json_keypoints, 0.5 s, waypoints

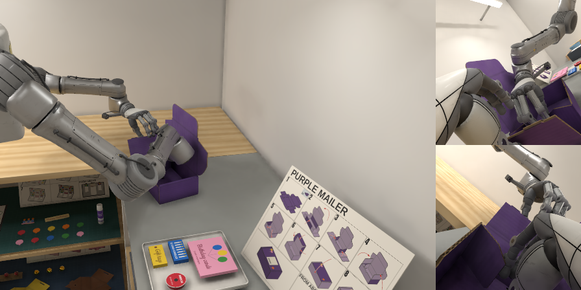R 580 106 44, 0 46 -89, -2 89 46, 36, tips 9 -10 133, 21 38 122, 5 47 124, -11 45 118. L 591 196 120, 16 -65 -75, -18 72 -67, 52, tips 13 -16 134, 25 -84 135, 6 -84 136, -11 -84 131. Base. Camera 5 -1250 817, 49 76 -43, 85 -52 3
{"right": {"points": [580.4, 51.0, 151.1, 580.7, 80.7, 31.5, 579.8, 130.7, 57.1], "thumb": [8.8, -9.9, 132.5], "index": [20.6, 38.3, 122.4], "middle": [4.9, 46.7, 123.6], "ring": [-11.3, 45.0, 118.4]}, "left": {"points": [571.6, 273.8, 209.9, 584.3, 222.5, 96.4, 597.4, 170.3, 144.3], "thumb": [12.8, -15.6, 133.9], "index": [25.4, -84.0, 135.1], "middle": [6.2, -83.6, 135.6], "ring": [-10.9, -84.3, 131.5]}, "base": [0.0, 0.0, 0.000]}

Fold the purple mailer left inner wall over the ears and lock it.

{"right": {"points": [580.8, 47.5, 142.3, 579.7, 80.6, 23.3, 578.7, 131.4, 51.7], "thumb": [8.9, -12.0, 132.0], "index": [20.4, 38.4, 122.5], "middle": [5.0, 46.0, 123.2], "ring": [-11.3, 46.0, 118.6]}, "left": {"points": [570.3, 204.6, 242.0, 584.2, 148.6, 131.5, 596.1, 100.8, 178.0], "thumb": [13.8, -19.5, 133.9], "middle": [6.1, -84.2, 135.6], "ring": [-10.9, -84.4, 131.5]}, "base": [-0.1, -0.1, 0.000]}
